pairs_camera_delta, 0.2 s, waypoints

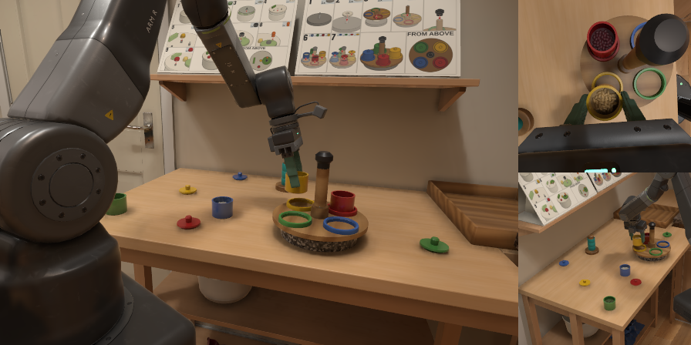R 91 15 733, 24 96 17, -28 24 -93, 54. Base. Camera 1168, 3 -97 -25

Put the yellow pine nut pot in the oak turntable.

position x=+12 y=+10 z=-7 rotation rx=-0.1 ry=+2.1 rz=+0.6 grip=-12 | base forward=+0 left=+0 turn_left=+0.0
